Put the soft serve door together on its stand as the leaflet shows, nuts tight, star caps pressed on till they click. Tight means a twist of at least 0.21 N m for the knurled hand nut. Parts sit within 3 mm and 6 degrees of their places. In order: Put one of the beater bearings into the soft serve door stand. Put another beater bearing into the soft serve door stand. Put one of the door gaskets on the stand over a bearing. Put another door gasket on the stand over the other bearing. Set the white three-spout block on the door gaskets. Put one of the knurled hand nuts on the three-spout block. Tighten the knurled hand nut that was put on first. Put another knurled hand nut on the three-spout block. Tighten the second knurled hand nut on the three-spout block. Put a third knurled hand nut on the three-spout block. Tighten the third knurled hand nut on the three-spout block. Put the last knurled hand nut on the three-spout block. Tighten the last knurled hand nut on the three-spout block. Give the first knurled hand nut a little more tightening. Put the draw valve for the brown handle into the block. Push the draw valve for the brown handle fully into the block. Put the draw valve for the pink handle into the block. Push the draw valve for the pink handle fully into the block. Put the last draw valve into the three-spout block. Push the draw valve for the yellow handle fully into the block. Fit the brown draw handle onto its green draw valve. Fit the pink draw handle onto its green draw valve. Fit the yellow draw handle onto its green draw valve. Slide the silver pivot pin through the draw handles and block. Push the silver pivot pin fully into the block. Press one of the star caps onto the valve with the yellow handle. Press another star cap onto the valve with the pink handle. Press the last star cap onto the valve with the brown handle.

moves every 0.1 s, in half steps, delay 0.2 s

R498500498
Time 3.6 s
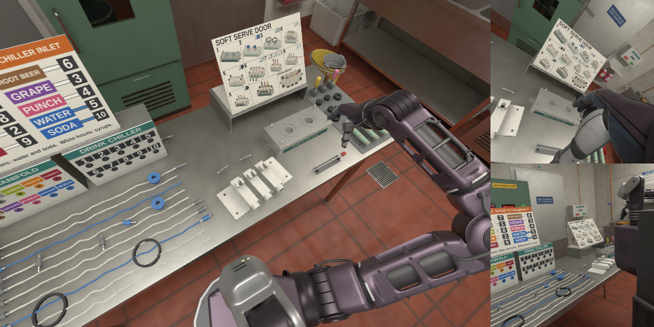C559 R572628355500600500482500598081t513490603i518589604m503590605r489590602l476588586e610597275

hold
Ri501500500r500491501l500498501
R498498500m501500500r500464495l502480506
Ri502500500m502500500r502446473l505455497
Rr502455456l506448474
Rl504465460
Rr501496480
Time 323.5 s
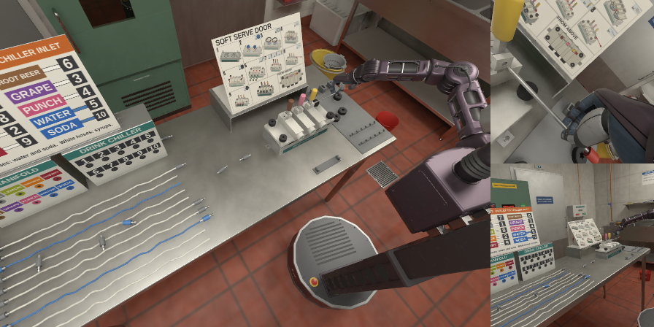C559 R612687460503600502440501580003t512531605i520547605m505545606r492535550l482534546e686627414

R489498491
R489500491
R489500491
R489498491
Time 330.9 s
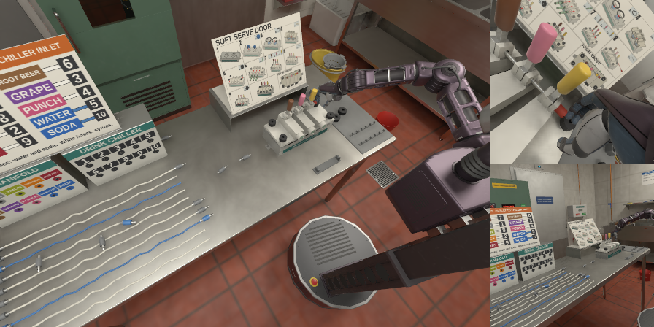C559 R594685443503600501440501580029t513519604i520560605m506560605r492534555l482533550e672624412

R576542518483474515500m500512500
R575566514481472518500t500490500e589562509
R573572514481472518500
R567568513483472515500
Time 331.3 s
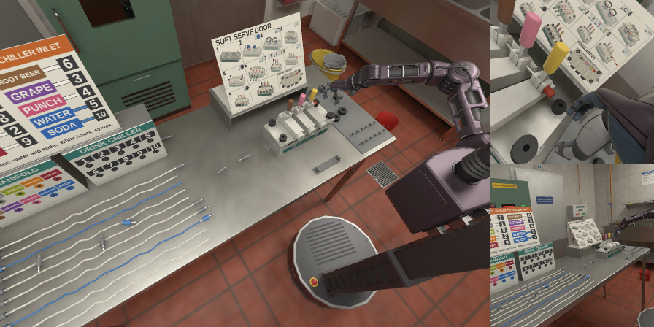C559 R606687446496600495431502572047t512510605i520570605m506569605r492534555l482533550e688629414

R561564511485476515500
R543554507491482511500
R522544502
R504526498498496500500
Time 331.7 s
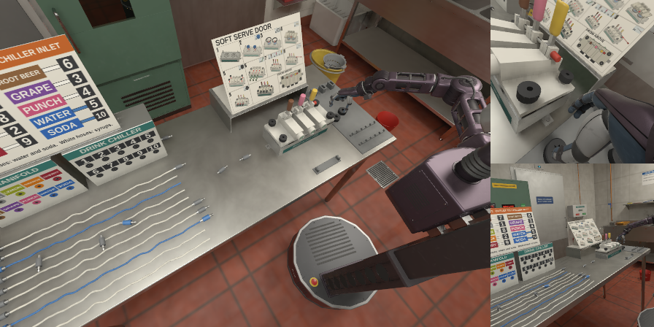C559 R619700449487597481419501558054t512506605i520573605m506572605r492534555l482533550e702643414

hold
hold
hold
R500516496
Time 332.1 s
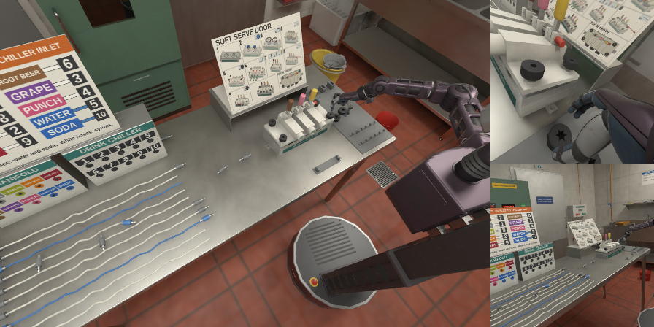C559 R622707449486597478416500555054t512506605i520573605m506572605r492534555l482533550e704648413

R498534496
R498544496502500500500
R498538498
R498522498e496506500
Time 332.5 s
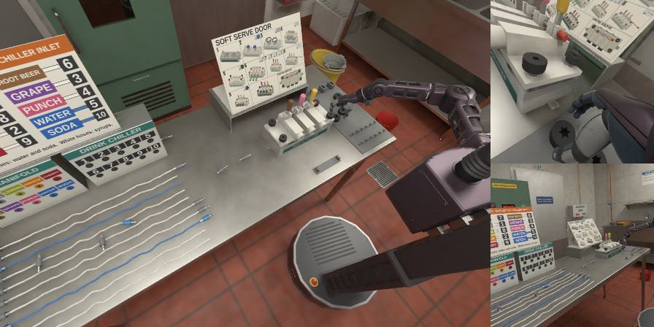C559 R622711449486597478416500555054t512506605i520573605m506572605r492534555l482533550e703650413

hold
R498498498
Rt500506500i500494500m500494500
Rt500512500i500488500m500488500
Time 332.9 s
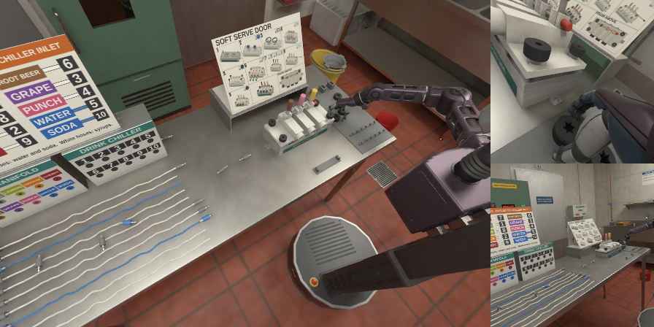C559 R622715449486597479416500555054t512506605i520573605m506572605r492534555l482533550e702652413

Rt500512500i500488500m500488500
Rt500511500i499488500m500488500
Rt500499500i499500500m500499500
Rt501513498i499495499m499494498r500500499l500500499
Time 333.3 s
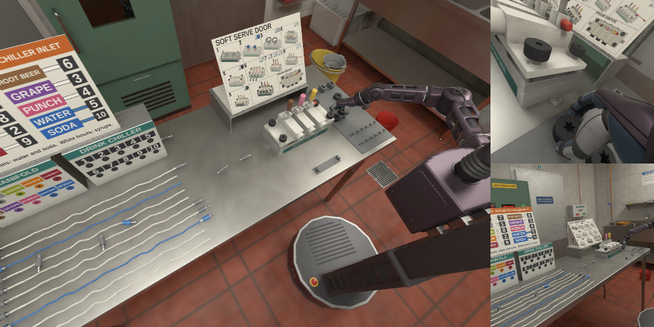C559 R622715449486597479416500555037t512513605i521563605m506563606r492534555l482533550e702652413

Rt503527492i499490497m499489495r500500497l500500498
Rt504536488i498484496m499484494
Rt503534488m500484494l501500498
Rt503534488i498481495m500481493r500500498l501501498
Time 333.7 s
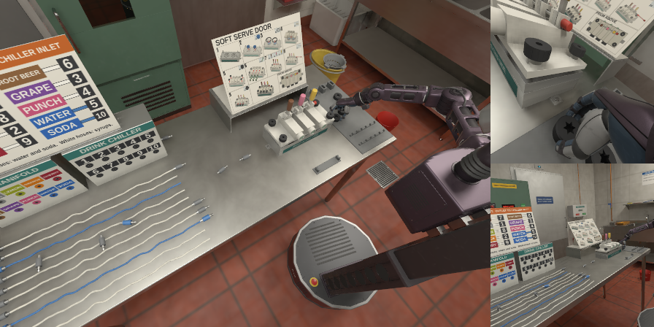C559 R622715449486597479416500555035t513515605i520562605m505562605r492534554l482533548e702652413

Rr500500498
Rt502534488r500500498l500500498
hold
Ri497483495r500500498l500500498
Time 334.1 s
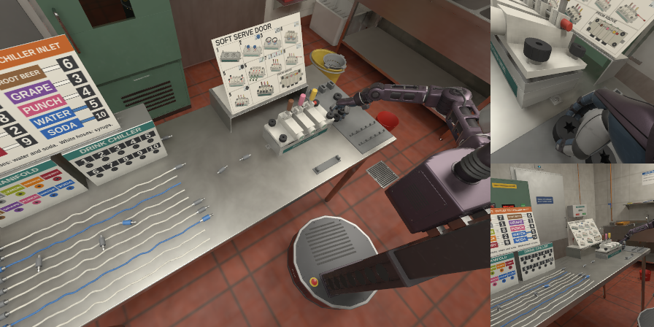C559 R622715449486597479416500555034t513515605i521561605m506562605r492534551l483534546e702652413

R500488498
R500468498
R500438496t504534487r500501498l500501499
R498412494502500500500
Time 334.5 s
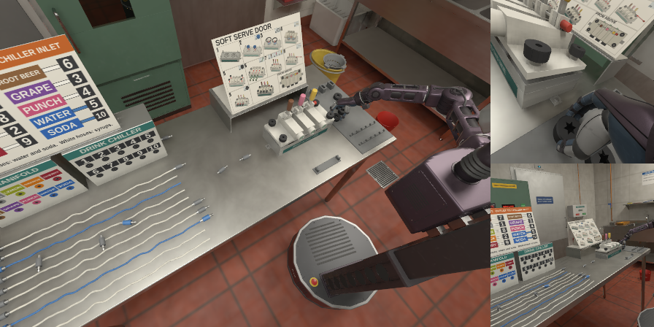C559 R622714449486597479416500555034t512515605i520561605m506562605r492534549l482534544e702652413

R493396487510494499500e514438497
R486390475522488500500
R481406463536480499500
R478440454544476498500r499501499l500501499
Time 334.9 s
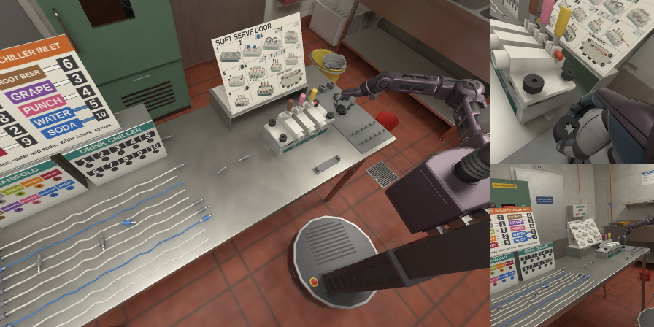C559 R622696448487598483415497553034t512515604i520561605m506562605r492534548l482534544e705643413

R476466450550472498500
R474482446550472500500
R474490446550472500500
R474492446550472500500
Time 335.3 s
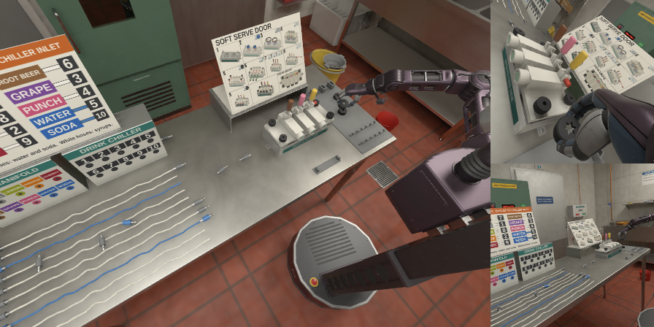C559 R617685440488599512407484535034t512515604i520561605m506562605r491535547l482535543e708633411

R476494448552470500500
R476494450552470500500
R476494450552472500500
R476494450552472500500
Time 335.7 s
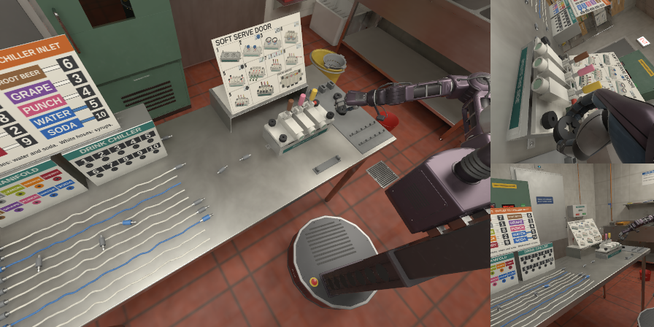C559 R612683431482589543403477509034t512515604i520561605m506562605r491535547l482535543e708635412

R476494450552472500500e482522505
R476494450552472500500
R476494450552472500500
R476496452552472498500
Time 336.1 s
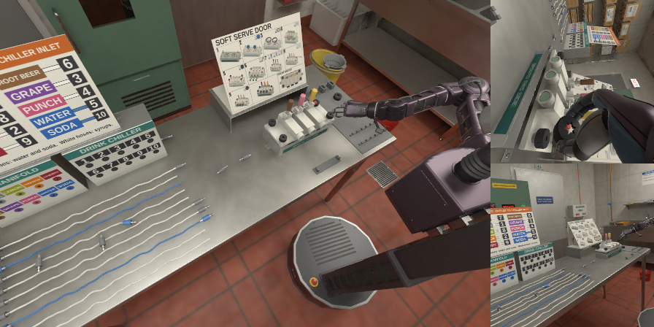C559 R608681422472569567404479482034t512515604i520561605m506562605r491535547l482535543e706641413

R476502454552472498500
R476512456552472500500t505534488r500501500
R477536468544476500500e480546502
R480568481530484500500e482562497
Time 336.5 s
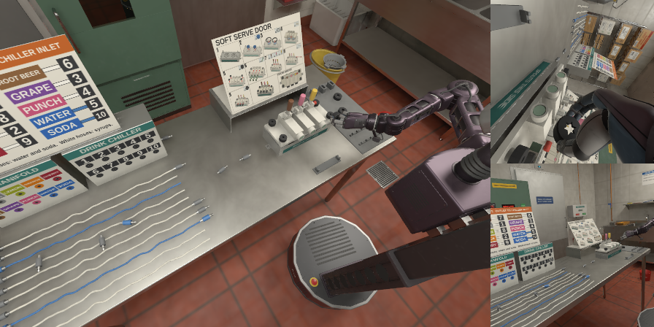C559 R602680413458542581410491458034t512515604i520561605m506562605r491535547l482535543e702645414

R484580495518490499500
R490564503
R496540502
R498520500
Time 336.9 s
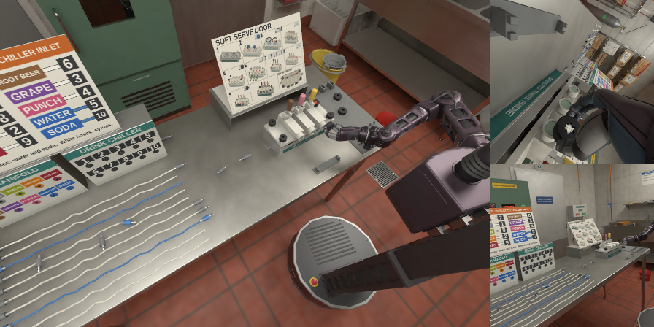C559 R599692410449526582415500447034t513515604i520561605m506562605r491536547l482535543e698657414

hold
hold
hold
R498500500
R496500502
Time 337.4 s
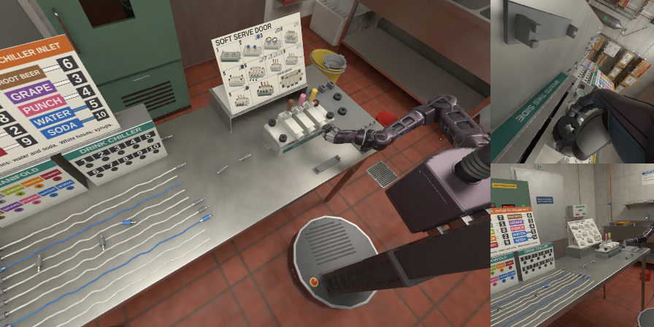C559 R598696411449526582415500447034t513515604i520561605m506562605r491536547l482535543e698661413

R494500504
R492500505
R493500507
R493500507
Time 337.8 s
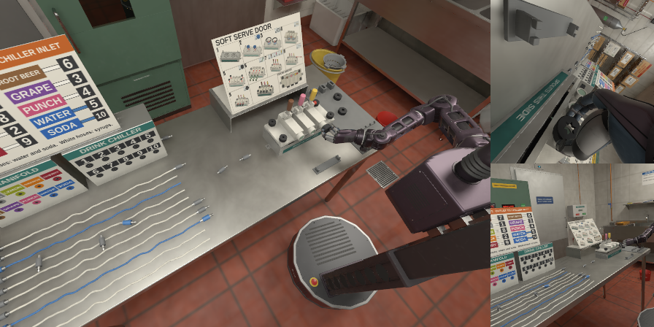C559 R598696411449526582415500447034t513515604i520561605m506562605r491536547l482535543e698661413

R493498507
R493498507
R493500509
R493500509
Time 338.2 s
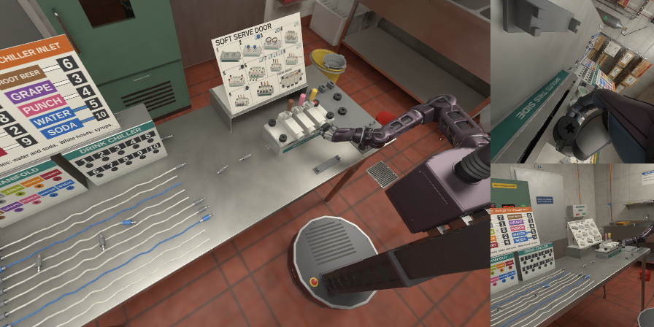C559 R597696413449526582415500447034t513515604i520561605m506562605r491536547l482535543e697661413

R493500507
R493500507t503534487
R493500509
R493498511
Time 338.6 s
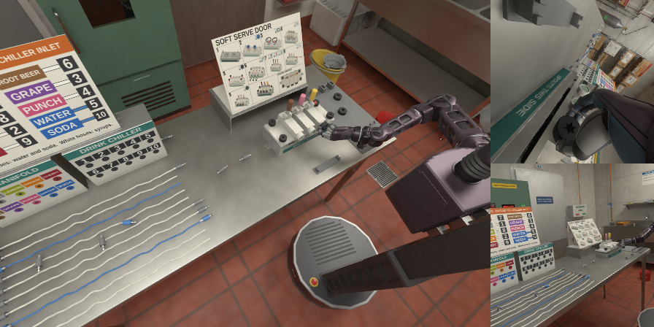C559 R596696415449526582415500447034t513515604i520561605m505562605r491536547l482535543e697661413

R491500513
R489500515502502502500
R489500515
R496502502500500500500
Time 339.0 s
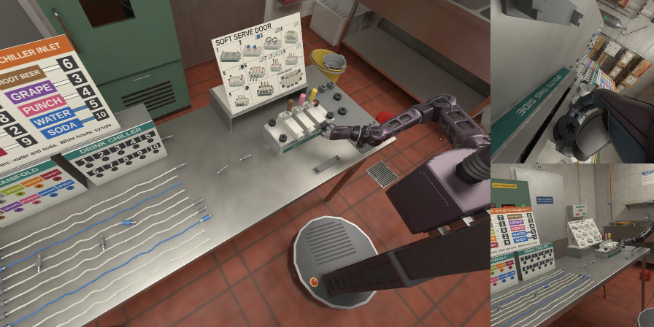C559 R595696415449526582415500447034t513515604i520561605m506561605r491536547l482535543e696661413

R498502502t502535488i499484496m499483495
hold
hold
hold
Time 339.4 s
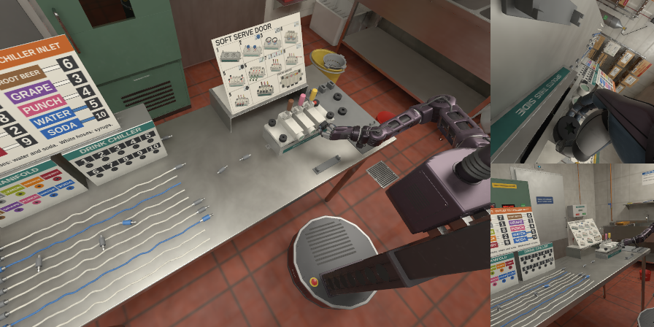C559 R595696415449526582415500447034t513515604i521560605m505561605r491536547l482535543e696661413

hold
R498500502502502500500
R500500500t501527493i498488497m500487496
Rt500509499i499496499m500495499
Rt500499500i500501500m500501500
Rt500497500i500503500m500503500
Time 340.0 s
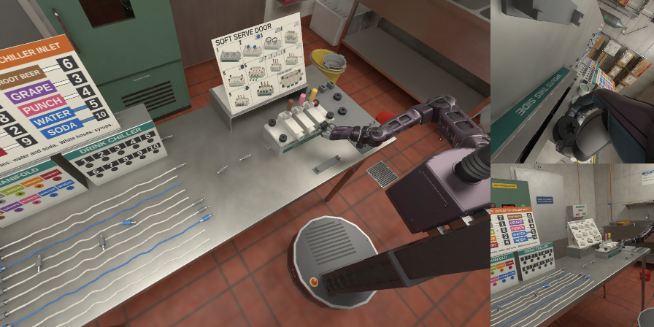C559 R595696415449525582415500447034t513515604i521560605m505562605r491536547l482535543e697662413

Rt500496500i500505500m500505500
Rt500494500i499507500m500507500r500498502l500499503
R498500498t500497500r500498505
R498500496t500499500i499503500m500502500r500500504l501498505
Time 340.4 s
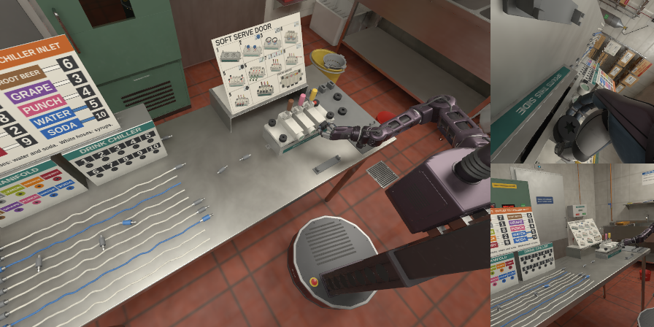C559 R595696416449525583415500448042t513511604i521565605m505566606r491536547l482535543e697662413

R498496494t500501500r500500503l500499502
R503482490r500500502l501498503
R509462485498500500500t500501500
R519434482492502499500r500500502l501499502
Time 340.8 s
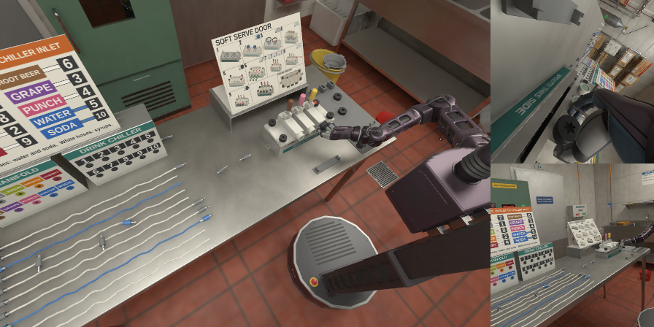C559 R595695415449525583415500448048t513509604i520569605m505569606r491535552l482533547e697662413

R527418486484508499500t500497500i500504500m500504500
R535438505470514498500r500500502e530426502
R537468531457520495500l500500501e536438497
R536494551449524494500e540456493
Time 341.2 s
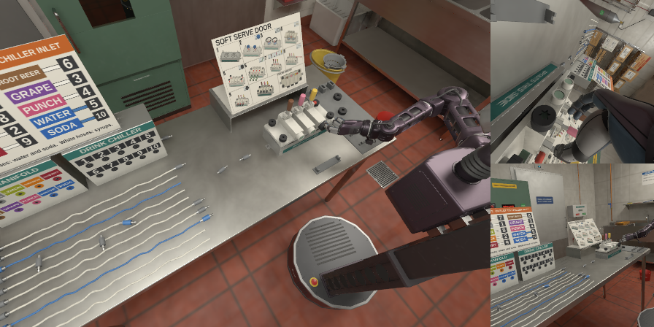C559 R600683413452531582413496451050t513508604i520571605m505571606r492534554l482532549e699653414

R535508557448524496500l500501501
R533514560448526496500
R533516560450524496500e523460490
R533512560450524496500
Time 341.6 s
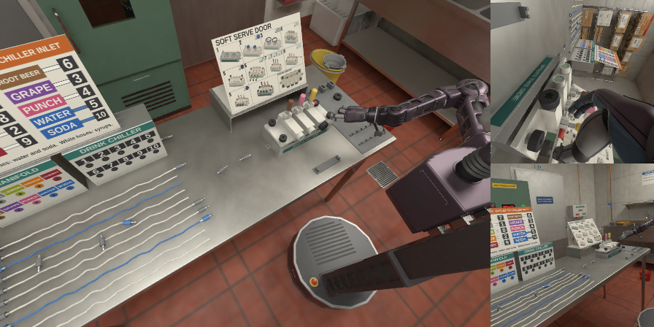C559 R608683423466560572406485468054t513506604i520573605m505573606r492534555l482533550e707643413

R535512559448524496500
R535514559448524496500
R533514558450524496500
R526510548459520495500
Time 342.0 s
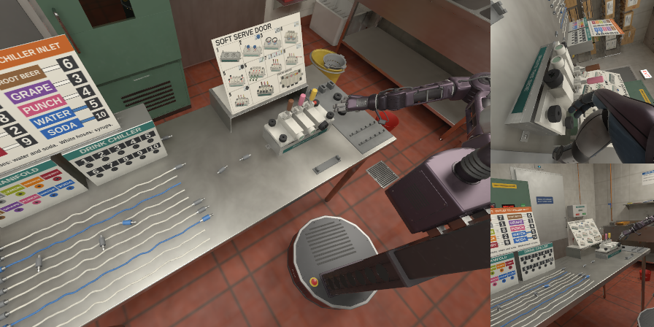C559 R616687434478583551402480491054t513506604i520573605m505573606r492534555l482533550e711634411

R521508534468516497500e461432493
R519506533474514498500e467452495
R517506533476514498500e490494501
R521508540468518497500
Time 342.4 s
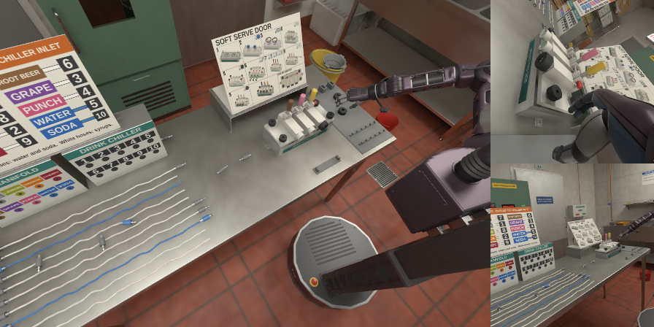C559 R621690443485595529402482509054t513506604i520573605m505573606r492534555l482533550e706621409

R530514550456520496500
R537518559450522496500
R537522559450524496500
R530538550456522498500
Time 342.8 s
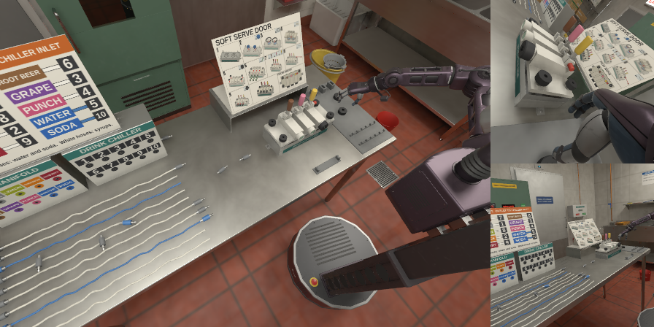C559 R627692452490599506404488525054t513506604i520573605m505573606r492534555l482533550e707628411

R523556540466516499500
R514562525478510500500
R507552509e480532506
R500530500e492510501
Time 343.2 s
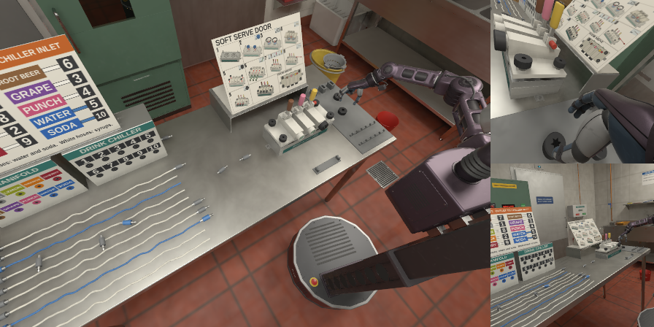C559 R633701461490597478408499539054t513506604i520573605m505573606r492534555l482533550e702641414

Re500502498
hold
hold
R500510496
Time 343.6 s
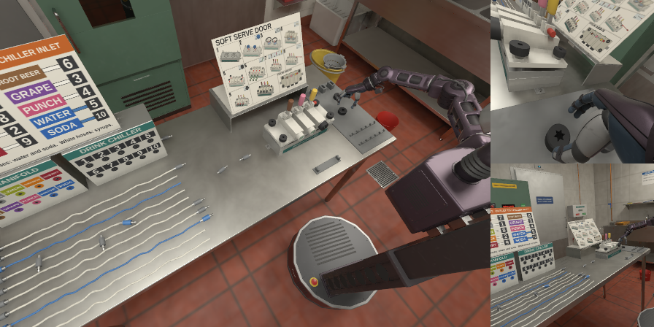C559 R633706461489597476408500540054t513506604i520573605m505573606r492534555l482533550e699645414

R499522492500500498500
R499532492
R497534492
R498528496
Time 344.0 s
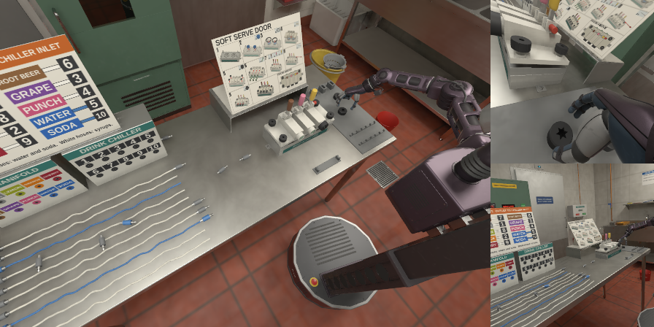C559 R633709461490597476408500540054t513506604i520573605m505573606r492534555l482533550e699647414

R498522496
hold
R500504498
hold
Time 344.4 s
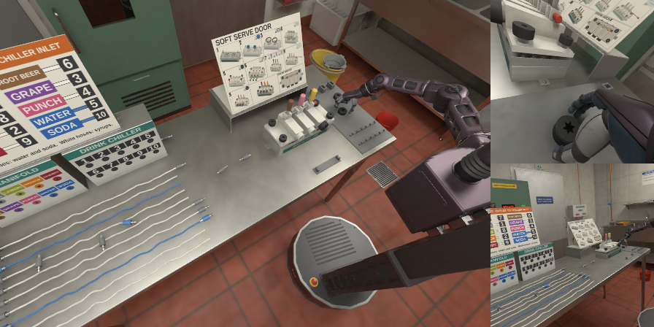C559 R633715460490597476408501540054t513506604i520573605m505573606r492534555l482533550e698650414

Rt500512500i500488500m500488500
hold
Rt500512500i500488500m500488500
Rt500503500m500497500
Rt501511498i499495499m500494498l500500499
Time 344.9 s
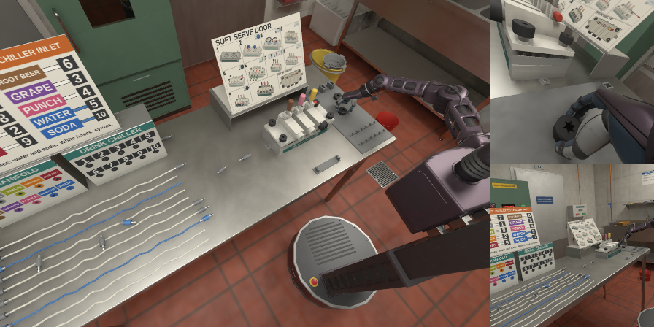C559 R633715460490597476408501540037t513514605i520563606m505564606r492534555l482533550e698651414

Rt502524493i498489497m499488495r500500498l500500498
Rt503535487i498484495m499484493
Rt503533488r500500498l501500498
Rt503534488i498482495m500482494r500500498l501500498
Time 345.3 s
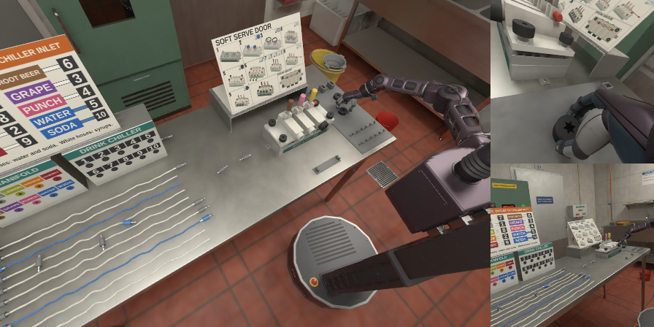C559 R633715460490597476408501540035t513515604i520562605m505562605r492534554l482533549e698651414

Rr500500498
Rr500500498l500500498
hold
Rr500500498l500500498
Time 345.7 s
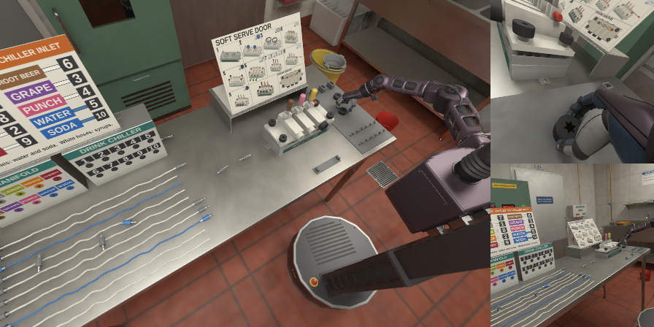C559 R633715460490597476408501540034t513516604i520561605m505562605r492534552l483533547e698651414

R498494498
R498478498
R498456498r500501498l500501498
R498426496502498500500e514452501
R493406491504496502500e516436497
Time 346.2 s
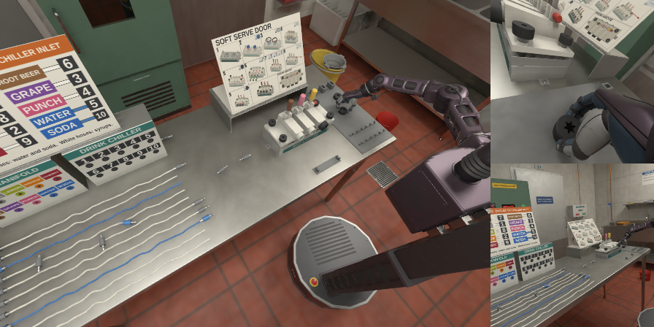C559 R633714460490597476408501540034t513516604i520561605m505562605r492534550l482533545e698650414

R484394477514492501500e525428492
R473398460524488502500t502534488r500501499l500501499e529426488
R461422443538482501500
R453448434546480502500
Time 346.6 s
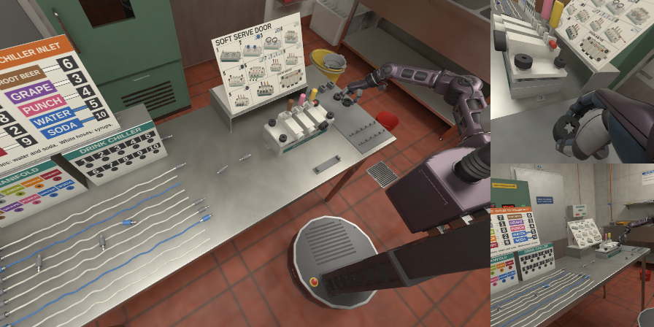C559 R632697459490598480407498538034t513516604i520561605m505562605r492535548l482534543e702638414

R448470426550476504500
R448484426550476504500e485428483
R457492435542478503500e475434484
R463496443534480503500e485472493
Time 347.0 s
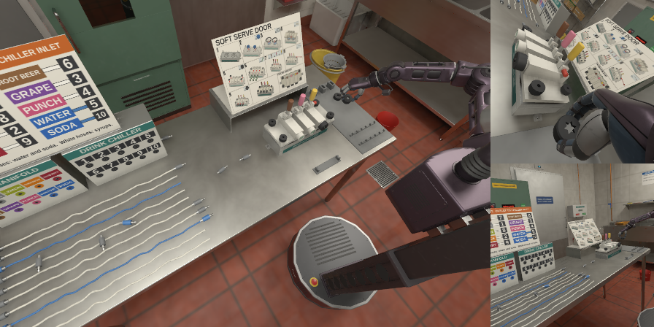C559 R623685448490599509403488523034t512516604i520561605m505562605r492536547l482535542e706624410

R468498446530482502500e506520506
R463498445534482503500e515560517
R455494439544480504500e506568520
R448492432551476506500e492568521
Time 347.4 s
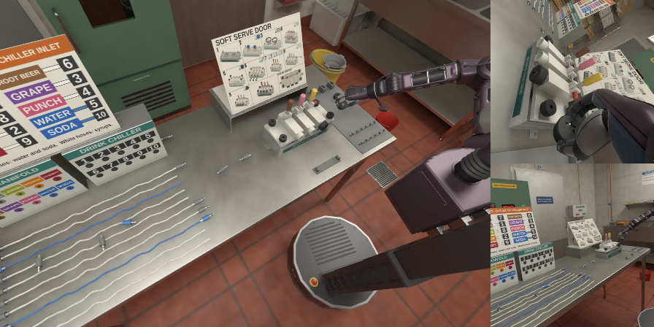C559 R615684437485593533402482505034t512516604i520561605m505563605r492536547l482535542e703618409

R446490428555476506500t505534488e471554518
R448492430552476504500e461546517
R448494428552476504500e451540516
R450496430552474504500e443534513
